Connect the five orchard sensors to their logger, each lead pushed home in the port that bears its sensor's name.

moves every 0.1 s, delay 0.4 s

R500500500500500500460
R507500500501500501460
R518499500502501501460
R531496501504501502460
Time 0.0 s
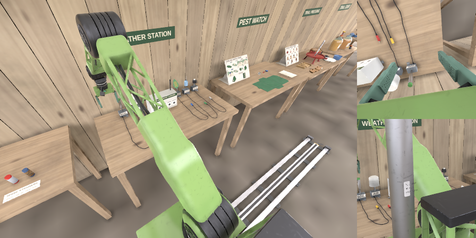C544 R376660459500600500416500446104e438533385

R542496502506502503460
R551495502507502504469
R554494502507502504500
R554495502507502504500
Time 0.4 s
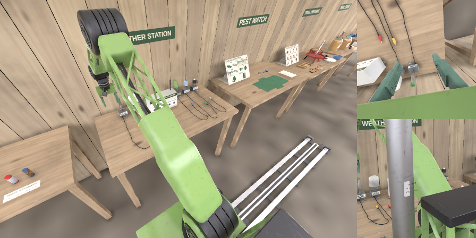C544 R381660459499600502415500447068e440531385

R554495502507502504500
R555495502507503504500
R555494502507503504500
R552495502507502503500
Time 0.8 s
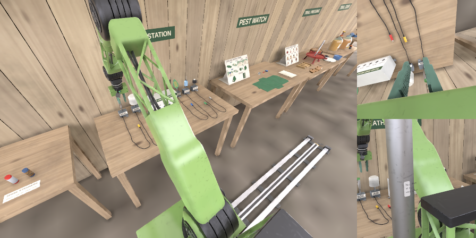C544 R403658460493599513414500449030e454519382

R548495502506502503500
R539497501505501503500
R529497501504501502500
R517499500
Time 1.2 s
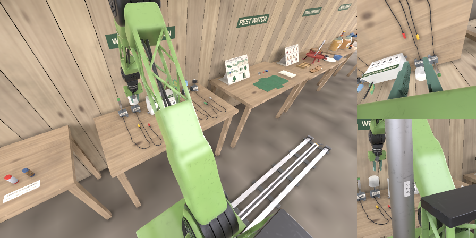C544 R426656461487596524412500453030e469509379

hold
R501500500
hold
hold
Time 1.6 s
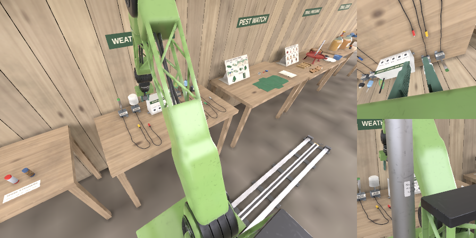C544 R441654462484594531411500454030e480504378

hold
hold
R500503500
R500508500e500508500
R500513501e501514499
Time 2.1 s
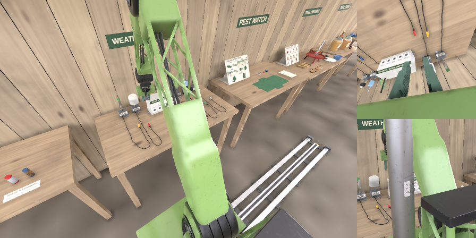C544 R442654462485594530411500454030e481503378

R500516500e501518499
R500520500e500519500
R500525500e499523503
R500526500e499524503
R500523500e500522501
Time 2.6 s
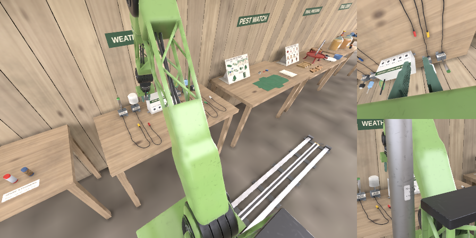C544 R442654462485594530411500454030e481504378

R500522500e500522500
R500522500e500522500
R500522500e500521500
R500519500e500520499
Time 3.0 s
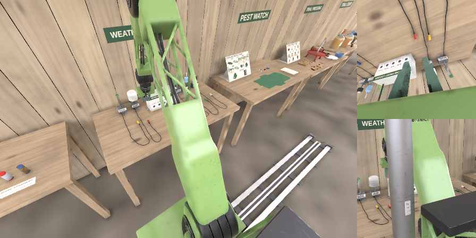C544 R442656462485594530411500454030e481504379

R500520500e500521500
R500520500e500521500
R500521500e500521500
R500520500e500521500
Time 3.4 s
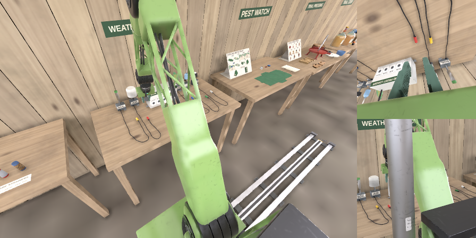C544 R442656462485594530411500454030e481504379

R500521500e500521500
R500521500e500521500
R500522500e500521500
R500521500e500521500
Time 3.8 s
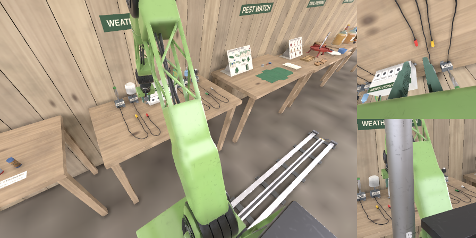C544 R442656462485594530411500454030e481505379

R500520500e500521500
R500520500e500520500
R500519500e500520499
R500521500e500521500
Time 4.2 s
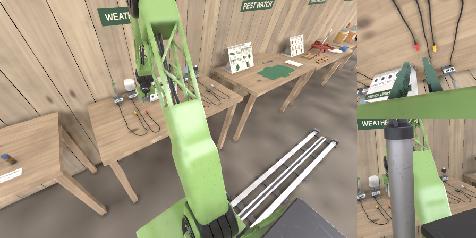C544 R442656462485594530411500454030e481504379

R500521500e500521500
R500520500e500520500
R500516500e501518498
R500512500e502515496
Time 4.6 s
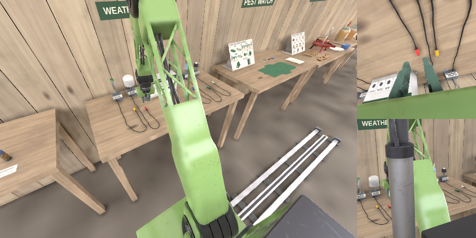C544 R442656462485594530411500454030e481504379

R500507500e501509497
hold
hold
hold
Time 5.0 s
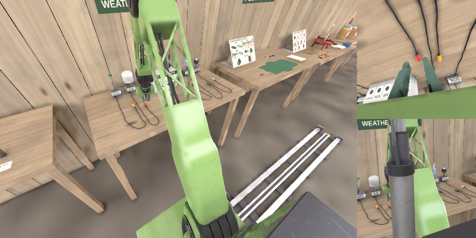C544 R442655462485594530411500454030e481504378

hold
hold
hold
hold
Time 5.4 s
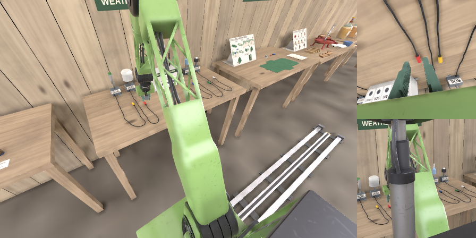C544 R442654462485594530411500454030e481503378

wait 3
R497506506
R495512512500499500500
R492519516
R492520518500499500500
R491521518500498500500
R493520516
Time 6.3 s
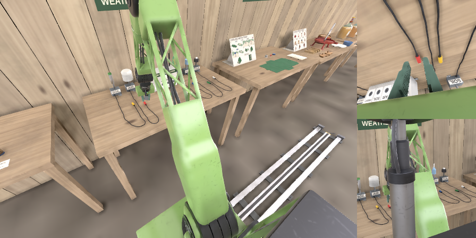C543 R442655463485594531411500454030e481504379

R494518512
R496518508
R497516505
R498513503501500501491
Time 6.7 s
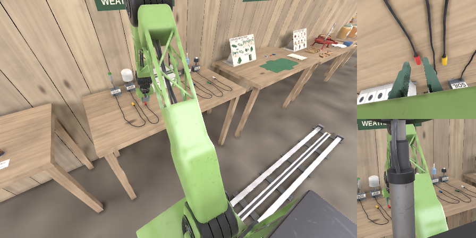C544 R438663470484594530412500452030e477512387

R499508502
R500504500500500500500
R500502500
hold
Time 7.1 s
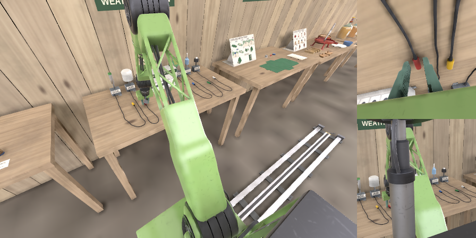C544 R436671474484594530412500452030e475518393

hold
R500500500500500500479
hold
hold
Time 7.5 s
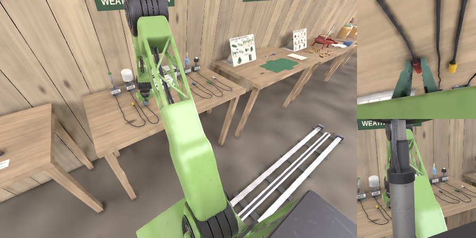C544 R436673474483594530412500452021e474519394

hold
hold
hold
hold
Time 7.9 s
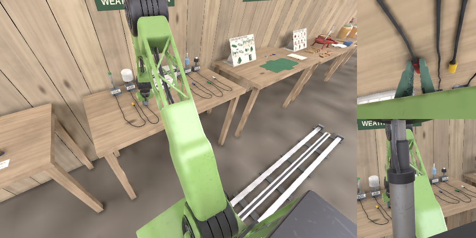C544 R436673474483594530412500452015e474519394

hold
R500491500
R500480501
R499469503
R496465508
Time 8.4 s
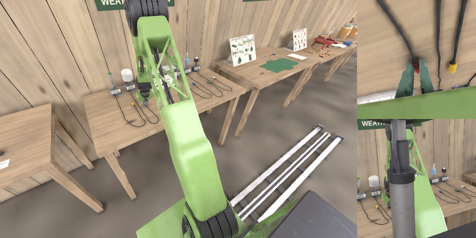C544 R436673474483594530412500452014e474519394

R491469516500497500500
R487476522500495500500
R488487521500496500500
R491493516500497500500
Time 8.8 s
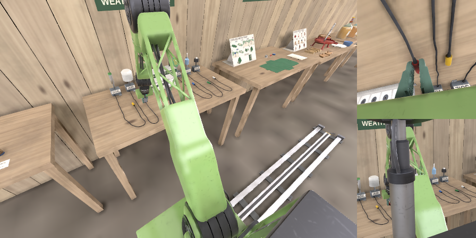C544 R436666475483594530412500452014e476515390

R495497509
hold
hold
hold
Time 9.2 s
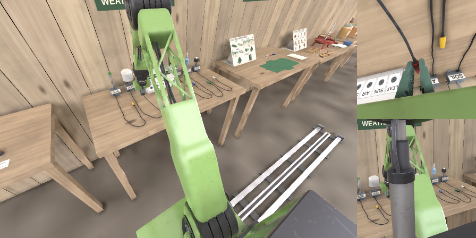C544 R431655483482594529415500447014e476515390

B500499500
B500493500
B500482500
B500469500
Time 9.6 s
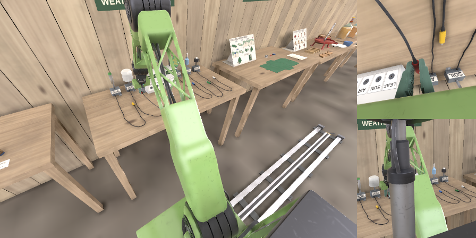C544 R430654485482594529416500446014e476515390

B500457500
B500448500
B500443500
B500440500
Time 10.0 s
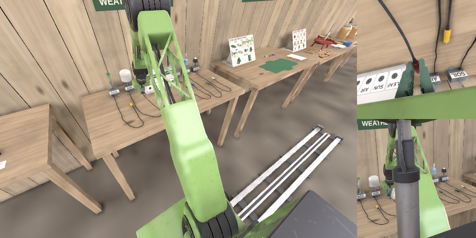C543 R430654485482594529416500446014e475515389

B500441500
B500445500
B500453500
B500462501
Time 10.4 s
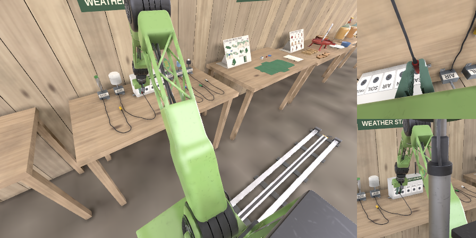C544 R430654485482594529416500446014e473515388

B500474500
B500487500
hold
hold
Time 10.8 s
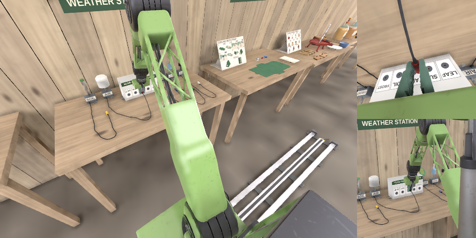C544 R430654485482594529416500446014e474515389

hold
hold
hold
hold
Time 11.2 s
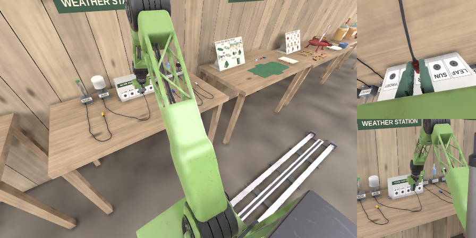C544 R430654485482594529416500446014e476515390

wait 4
R498506503
R496513506
R495518508
R495516509
R494512511
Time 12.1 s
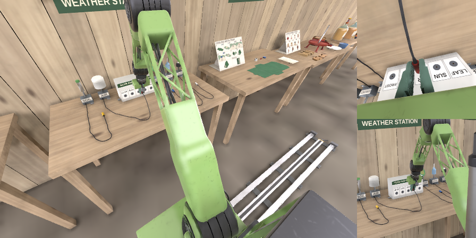C544 R430654485482594529416500446014e476515390

R493508511
R494503510
R494500509
R495500507
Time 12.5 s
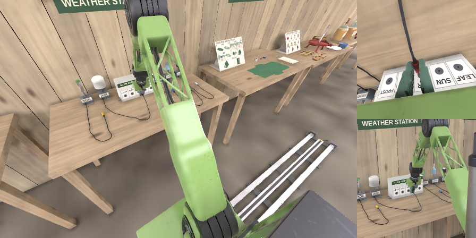C544 R428661488482594529416500446014e473521396

R496501506
R497500506
R496500505
R497500506
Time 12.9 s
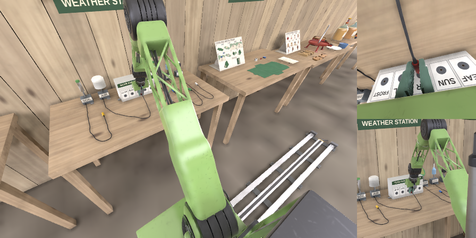C544 R426662492482594529416500446014e472524398

R497500507
R496500508
R496500508
R497500506
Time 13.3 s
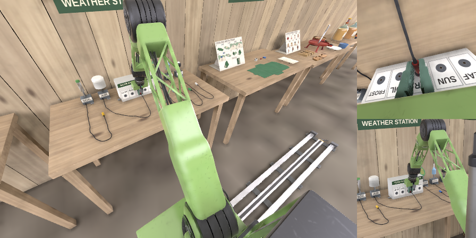C544 R424663494482594528416500446014e471525399

hold
hold
R499500503
R501500500
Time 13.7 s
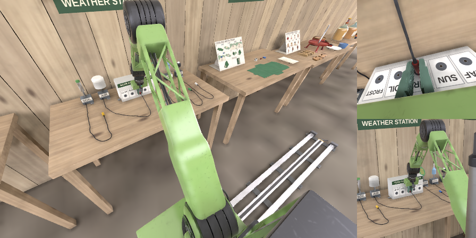C543 R423663496482594528416500446014e471526400

hold
hold
hold
R501500500500500500516
hold
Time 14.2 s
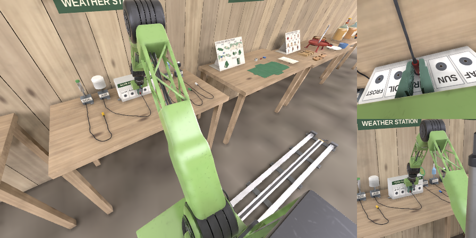C544 R423663496482594529416500446014e471526399

hold
R500499499
hold
hold
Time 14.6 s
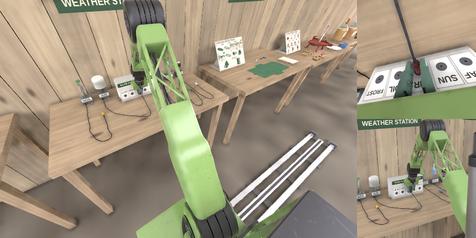C544 R423663496481594529416500446022e471526399

hold
hold
hold
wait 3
R502489497
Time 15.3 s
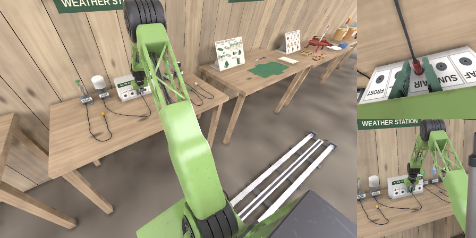C544 R424663495482594529416500446030e471526399

R503479492
R500473485
R493478479
R482488473
R472498469
R464507465
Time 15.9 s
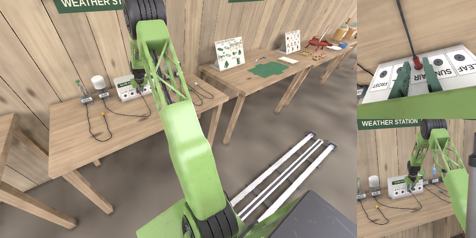C543 R424657493481594529416500446030e472523397

R461508462
R459509461
R459509461
R459508461500501500500
